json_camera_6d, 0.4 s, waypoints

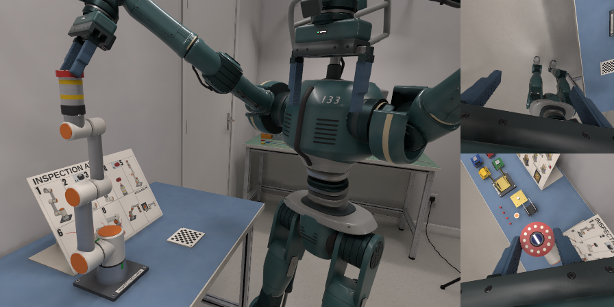R -331 -175 598, -38 91 -14, -73 -20 65, 51. L 156 -88 484, -4 97 24, -62 -22 76, 110. Base. Camera 1348, 4 -97 -25
{"right": {"position": [-0.331, -0.175, 0.598], "rotation": [-0.569, -0.351, -0.743, -0.730, -0.199, 0.654], "gripper": 0.051}, "left": {"position": [0.156, -0.088, 0.484], "rotation": [-0.786, 0.117, -0.607, -0.616, -0.219, 0.756], "gripper": 0.110}, "base": [0.000, 0.000, 0.000]}

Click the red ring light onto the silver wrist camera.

{"right": {"position": [-0.331, -0.179, 0.598], "rotation": [-0.572, -0.353, -0.740, -0.727, -0.200, 0.657], "gripper": 0.070}, "left": {"position": [0.157, -0.088, 0.484], "rotation": [-0.786, 0.117, -0.607, -0.616, -0.219, 0.756], "gripper": 0.110}, "base": [0.000, 0.000, 0.000]}
